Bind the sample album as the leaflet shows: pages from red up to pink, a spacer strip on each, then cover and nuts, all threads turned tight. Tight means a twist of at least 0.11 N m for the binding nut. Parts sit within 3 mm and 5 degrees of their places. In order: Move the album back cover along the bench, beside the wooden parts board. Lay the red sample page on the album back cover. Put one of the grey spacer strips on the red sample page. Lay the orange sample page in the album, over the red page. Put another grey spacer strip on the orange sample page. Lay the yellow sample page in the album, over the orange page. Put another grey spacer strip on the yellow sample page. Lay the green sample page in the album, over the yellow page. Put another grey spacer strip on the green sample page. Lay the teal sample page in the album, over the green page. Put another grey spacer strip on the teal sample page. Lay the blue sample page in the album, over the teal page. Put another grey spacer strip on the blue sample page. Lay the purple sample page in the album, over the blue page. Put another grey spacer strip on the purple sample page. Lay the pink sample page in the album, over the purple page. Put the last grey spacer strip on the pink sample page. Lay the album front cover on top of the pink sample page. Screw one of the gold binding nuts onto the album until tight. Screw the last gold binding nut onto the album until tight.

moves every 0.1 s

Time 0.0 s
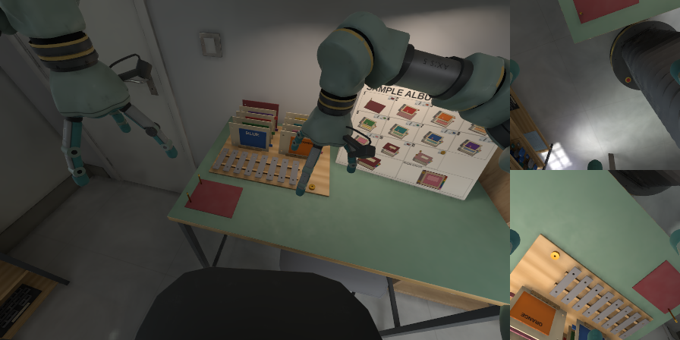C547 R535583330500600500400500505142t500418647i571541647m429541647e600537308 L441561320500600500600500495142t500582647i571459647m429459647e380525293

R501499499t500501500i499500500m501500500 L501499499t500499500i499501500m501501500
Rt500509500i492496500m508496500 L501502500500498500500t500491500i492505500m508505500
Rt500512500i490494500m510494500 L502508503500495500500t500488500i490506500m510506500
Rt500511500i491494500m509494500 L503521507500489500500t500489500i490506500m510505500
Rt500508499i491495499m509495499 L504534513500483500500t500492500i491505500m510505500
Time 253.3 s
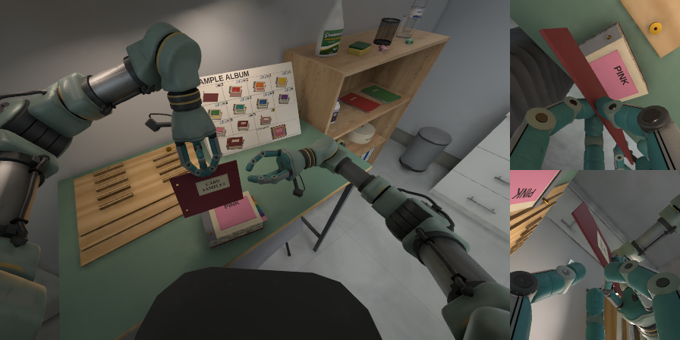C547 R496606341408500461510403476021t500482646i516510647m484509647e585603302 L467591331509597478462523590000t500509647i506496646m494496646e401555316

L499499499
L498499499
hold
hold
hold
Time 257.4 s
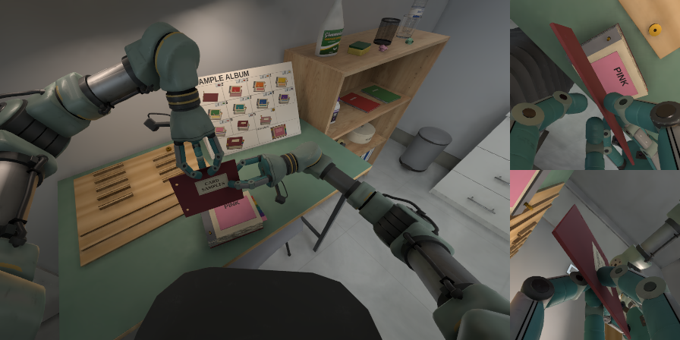C547 R482606334408500461509403479000t500493646i508505647m494502645e580608301 L466591331509597478462523590018t500518646i514491646m486491646e401555316

L499483503i501500500
L498477504
L497477505500499500500
R501500498498501498500 L494484508499493501500
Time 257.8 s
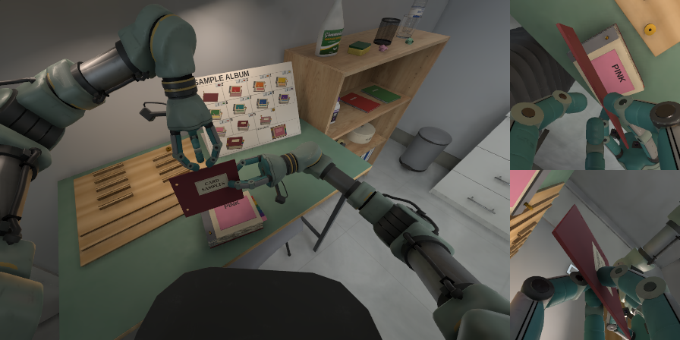C547 R482606334408500461509403479000t500493646i508505647m494502645e580608301 L466586332509597479462523590019t500518647i515491646m485491646e401550315

R503502498494501496500 L490493512499485503500
R506505498488501493500 L481502521498472506500
R509506499482502491500 L473507531497461509500
R511508499477503488500 L464511541496454511500
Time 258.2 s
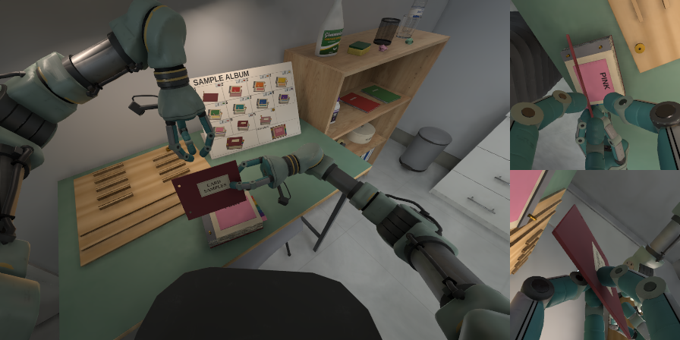C547 R484608334407502462501400491000t500493646i508505647m494502645e582608301 L460584340509597479437523574019t500518647i515491646m485491646e399549314

R513511499473503485500 L460515547497452511500e499506500
R514512498470503483500 L458521549500451512500e499507500
R515512499469503483500 L459528547503451512500e499513500
R514511498468503483500 L460534545507451512500e500517502
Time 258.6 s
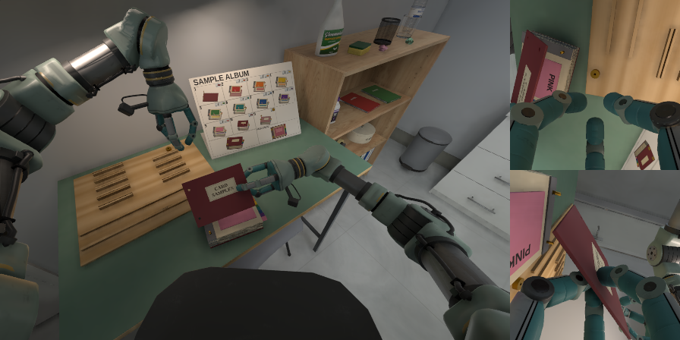C547 R488612334407508464482405526000t500493646i508505647m494502645e587605300 L445591357508598481404513525019t500518647i515491646m485491646e398551314

R514512499469503483500 L463539542509451512500
R514512498469503483500 L467539538510450510500e500527500
R514512499470503483500 L472534532510452508500e502523502
R514511499472503485500 L479526524508460506500
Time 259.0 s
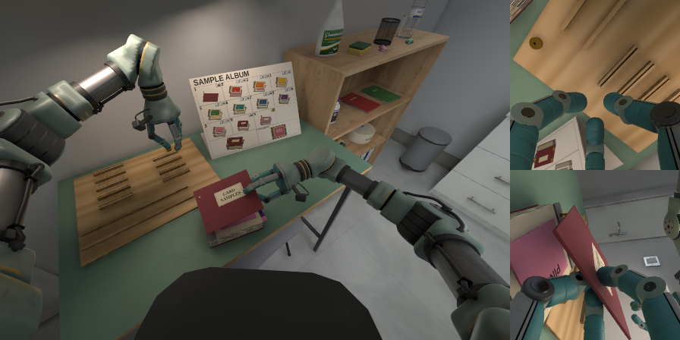C547 R493617334408514464466427559000t500493646i508505647m494502645e591602300 L433605371503600495406501466019t500518647i515491646m485491646e397559313

R512509499476502487500 L486517515506471504500
R509507498482502491500 L493508508503484502500
R506504499488501494500 L498502502502493500500
hold
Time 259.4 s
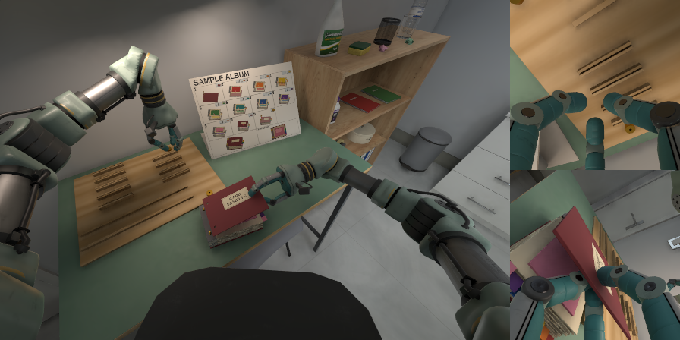C547 R496621334409517462459449576000t500493646i508505647m494502645e592600300 L428610376500600499418500443019t500518647i515491646m485491646e397562313

R502499499498500498500
hold
hold
R500499498
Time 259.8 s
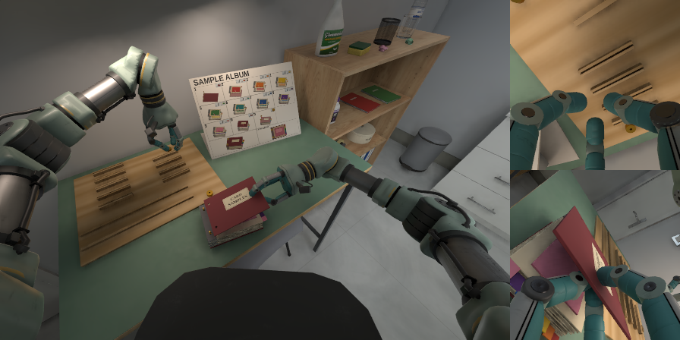C547 R497621334409518462458451577000t500493646i508505647m494502645e592600301 L429610376500600500418500443019t500518647i515491646m485491646e397563313

hold
hold
hold
R500499498 L501498498
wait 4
Lt500509503i508495503m492495503
Lt500530506i526485506m474485506
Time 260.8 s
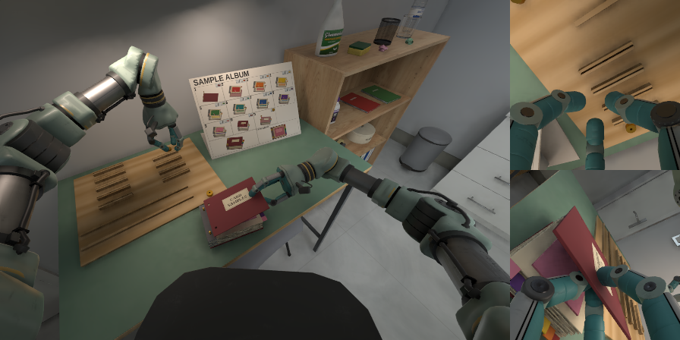C547 R497621334409518462458451576000t500493646i508505647m494502645e592600300 L429610375500600500418500443028t500523648i519489648m481489648e397563313

Lt500547504i544474503m456474503
Lt500552497i547473497m453473497
Lt500535495i534480494m466480494
Lt500521495
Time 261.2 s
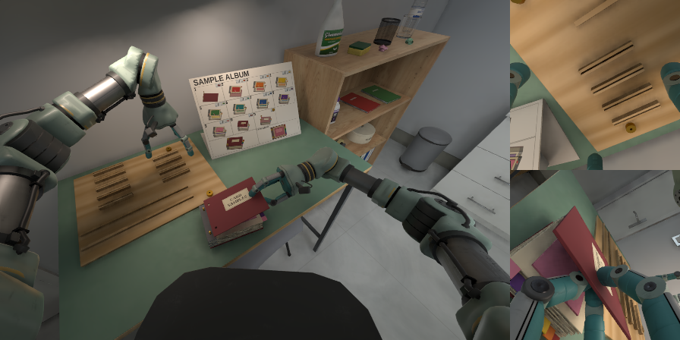C547 R497621334409518462458451576000t500493646i508505647m494502645e592600300 L429610375500600500418500443138t500577648i567461648m433461648e397563313

Rt500518488m523488481
hold
Rt500517488m523489481
R499499498500500501500 Lt500491500i494504500m506504500
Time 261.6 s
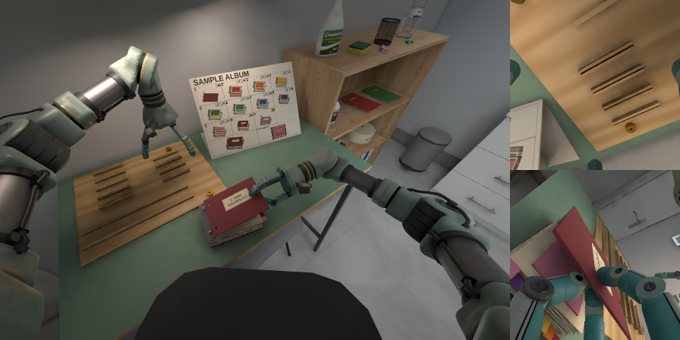C547 R497621334409518462458451576000t500493645i508505647m494502645e592600300 L429610375500600500418500443142t500583647i570459647m430459647e397563313

R498501498500500502500t500518488m523488481 Lt500487500i490506500m510506500
R495503496500501503500 Li490506500m510506500
R492505495500501504500 Lt500491499i491505499m509505499
R491505494501501505500 Lt500494500i491505500m510506500
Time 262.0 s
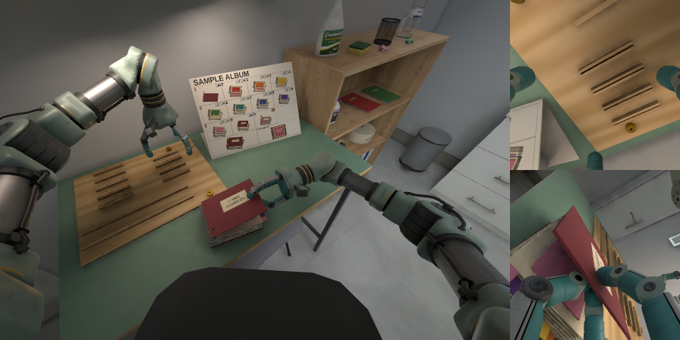C547 R495623333408514463461449577000t500493645i508505647m494502645e591602300 L429610375500600500418500443118t500568647i558467647m442467647e397563313

R492505495501501504500t500519488m524488481 Lt500494500i490506500m510506500
R494503496500501503500 Lt500494500i490506500m511506500
R497502498 Lt500493500i490506500m510506500
R499503498500500501500 Lt500492500i490506500m510506500
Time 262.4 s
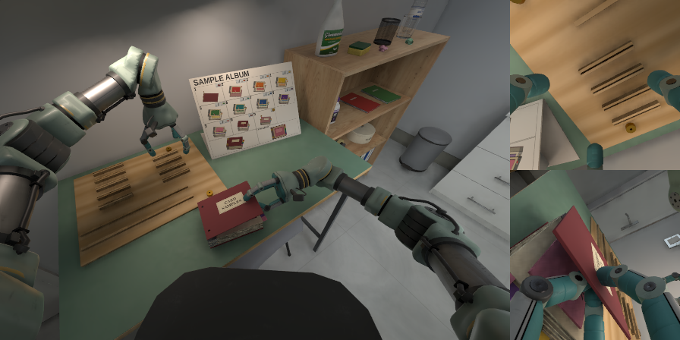C547 R492624333408511463463448577000t500493645i508505647m494502645e590605299 L429610375500600500418500443095t500560647i546473647m455474647e397563313

R501503499 Lt500492500i490506499m510506498
R501504498 Lt500492500i490506495m510506494
R501504499 Lt500491500i490506491m510506490
R500504498 Lt500491500i488507487m511506488
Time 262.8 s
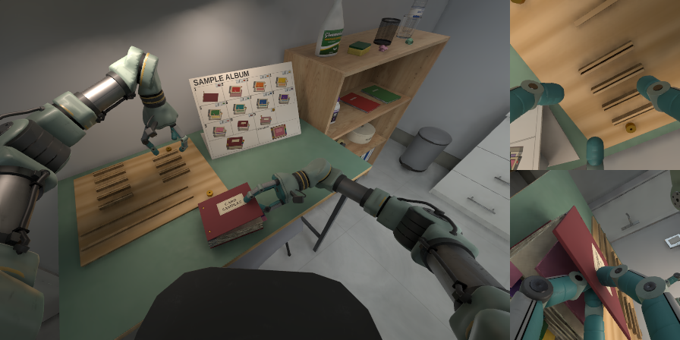C547 R493626333408511463463448577000t500493645i508505647m494502645e589606298 L429610376500600500418500443067t500550647i533481640m468482639e397563313

R500504499 Lt500489495i490506490m510506491
R500503498 Lt500488491i490505494m510505495
R500502499 Lt500488488i497501498m503502498
R500501498 Lt500488490i496502500m504502500
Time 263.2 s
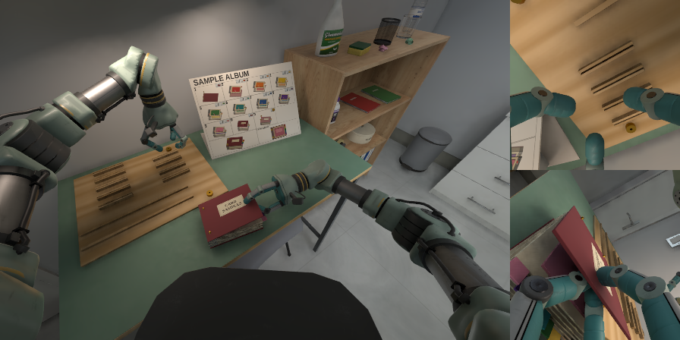C547 R493628333408511463463448577000t500493645i508505647m494502645e588606298 L429610376500600500418500443044t500537639i523486633m477487633e397563313

Lt500490494
Lt500492497
Lt500497501
Lt500503502i495503497m505503497
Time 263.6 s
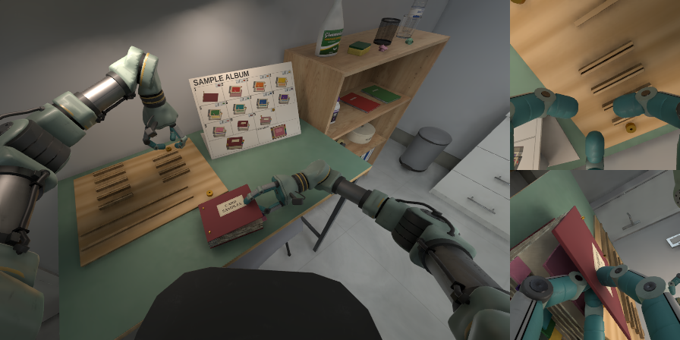C547 R492628333408511463463448577000t500493645i508505647m494502645e588606298 L429610376500600500418500443034t500526633i521487633m479488633e397563313

Lt500507502i500501500m500500499
Lt500497499i500501500m500501500
Li502499501m498499501
hold
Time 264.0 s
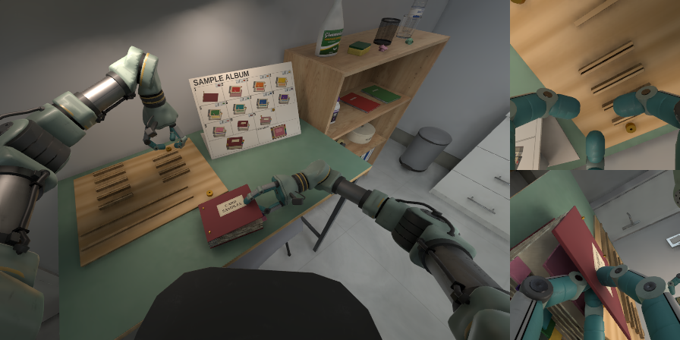C547 R493628333408511463463448577000t500493645i508505647m494502645e588607298 L429610376500600500418500443032t500526633i521488632m480489632e397563313

hold
R500498499501500498500
R500498499501500496500
R500498499503500493500
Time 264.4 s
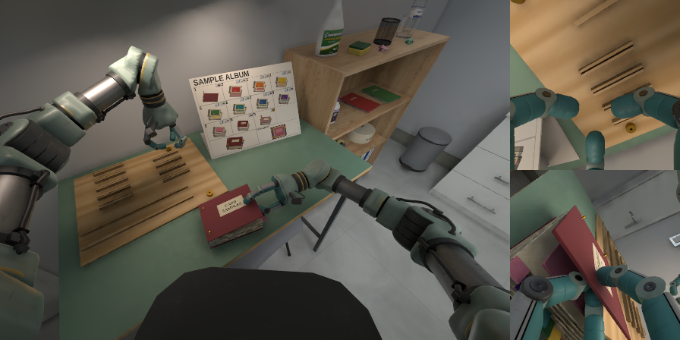C547 R492628333408514463462448576000t500493645i508505647m494502645e589606299 L429610376500600500418500443032t500524633i521488632m479488632e397563313

R501498498504500490500
R501498498505500488500
R500497498505500488500
R500498498504500490500
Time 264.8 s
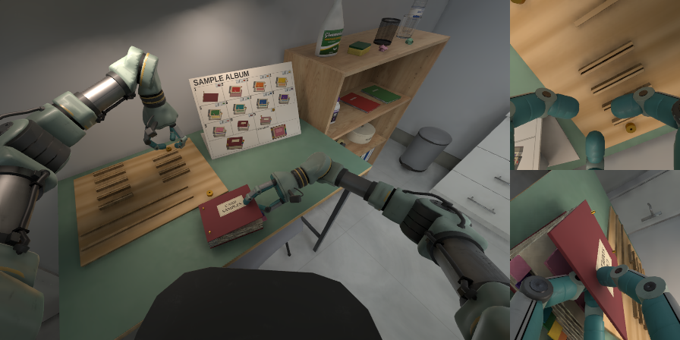C547 R492628333411528465455449573000t500493645i508505646m494502645e591601300 L429610376500600500418500443032t500524633i521488632m479488632e397563313

R500498498503500493500t500515492i479488486m518490487
Rt500505497i492496496m507497496
R500498499501500498500t500499500i501500500m500501500
Rt500498500i502501500m499501500
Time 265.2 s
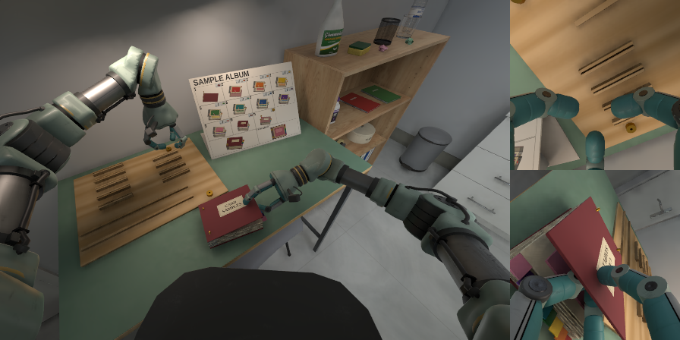C547 R493628333412533465453450573002t500492646i509506647m493502646e592598301 L429610375500600500418500443032t500524633i521488632m479488632e397563313

R500499498t500497500i502501500m498502500
Rt500497499i503502499m497502499
R500499498t500494500i504502500m494505500
Ri504502500m494506501
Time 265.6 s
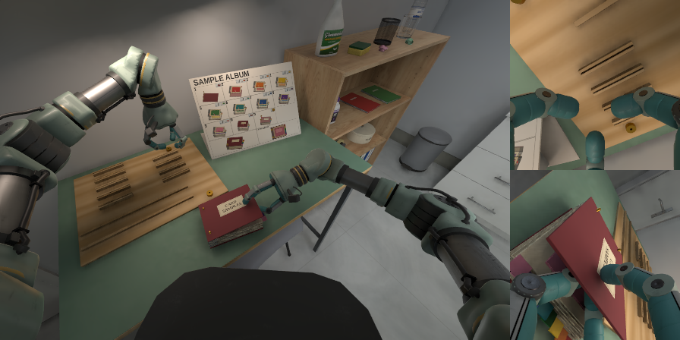C547 R493628332412533465452450572012t500486646i513508647m489505645e592598302 L429610375500600500418500443032t500524633i521488632m479488632e397563313

Ri502501500m496504501
hold
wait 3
R503498500
R506498501
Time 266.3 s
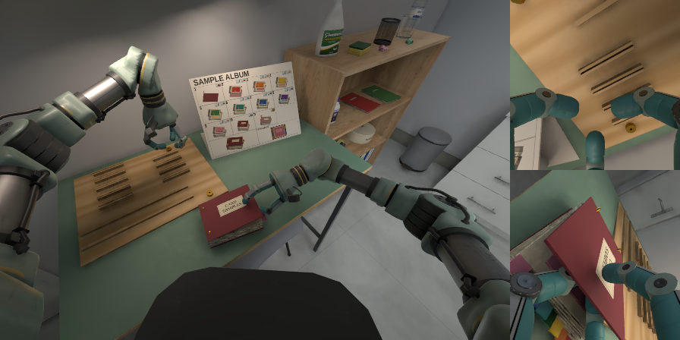C547 R493628332412533465452450572016t500484646i514508646m486508646e592598302 L429610376500600500418500443032t500524633i521488632m479488632e397563313

R513499504
R517499505
R521499507
R522497507t500497500i502501500m498502500
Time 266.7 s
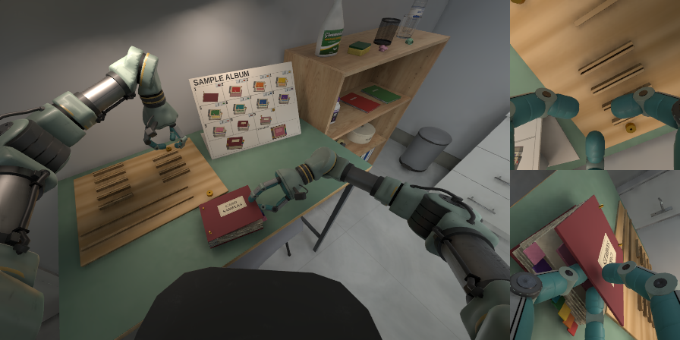C547 R497628334412533465452450572017t500484646i514508646m486508646e594597301 L429610376500600500418500443032t500524633i521488632m479488632e397563313

R524495509
R525490509i502501500
R526485509
R525480508
